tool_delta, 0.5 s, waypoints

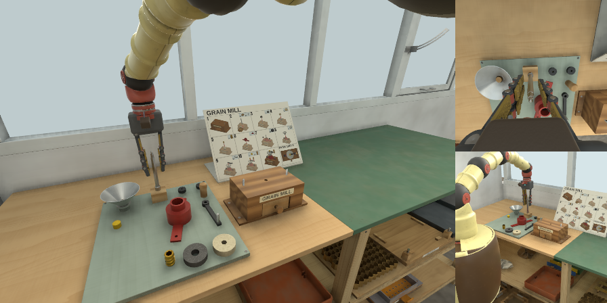R -245 305 621, 1 100 0, 93 -1 38, 33. Base. Camera 428, -1 38 92, 100 2 0

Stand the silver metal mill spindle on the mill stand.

R500500499500500500467
